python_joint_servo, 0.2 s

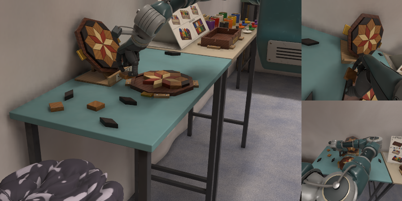R joints 90 30 -104 110 51 -91 116, 538 -58 48, 1 2 -100, 85 -53 0, 19, tips 17 22 107, 17 70 108, 7 44 64, -10 41 57, -22 41 52. Torso joints 644. Base. Camera -24 1041 479, 37 -85 -39, -92 -40 1
arm.servo_j([1.571, 0.528, -1.818, 1.915, 0.889, -1.595, 2.029])
arm.gripper.move(0.019)
arm.move_thumb(0.017, 0.022, 0.107)
arm.move_index(0.017, 0.070, 0.108)
arm.move_middle(0.007, 0.044, 0.064)
arm.move_ring(-0.010, 0.041, 0.057)
arm.move_little(-0.022, 0.041, 0.052)
torso.move(0.644)
base.move(0.000, 0.000, 0.000)

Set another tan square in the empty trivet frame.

arm.servo_j([1.581, 0.691, -1.860, 2.043, 0.822, -1.506, 1.943])
arm.gripper.move(0.005)
arm.move_thumb(0.017, 0.028, 0.105)
arm.move_index(0.018, 0.062, 0.106)
arm.move_middle(0.007, 0.044, 0.063)
arm.move_ring(-0.010, 0.042, 0.056)
arm.move_little(-0.022, 0.042, 0.051)
torso.move(0.647)
